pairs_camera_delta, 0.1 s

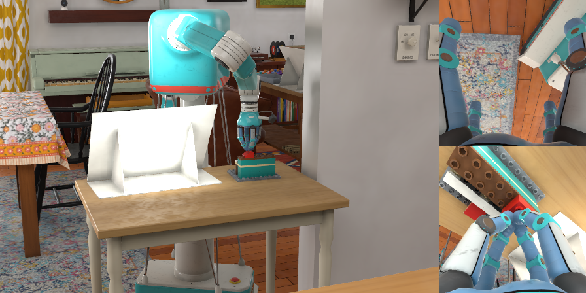R 102 1 2108, 1 97 24, -96 7 -26, 1, tips 0 -7 125, 8 0 123, 0 8 125, -4 0 123. L -180 215 2846, 7 98 19, 93 1 -38, 126, tips 0 73 123, 73 0 123, 0 -73 123, -73 0 123. Base. Camera 1339, 0 -97 -23

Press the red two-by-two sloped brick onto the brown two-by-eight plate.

R: position x=+1 y=+8 z=-2 rotation rx=-0.4 ry=+0.0 rz=+0.3 grip=-1 thumb thumb_x=+0 thumb_y=+16 thumb_z=-10 index index_x=-17 index_y=+0 index_z=-11 middle middle_x=+0 middle_y=-22 middle_z=-14 ring ring_x=+18 ring_y=+0 ring_z=-11 | L: position x=+1 y=-1 z=+0 rotation rx=+0.1 ry=+0.0 rz=+0.1 | base forward=+0 left=+0 turn_left=+0.0
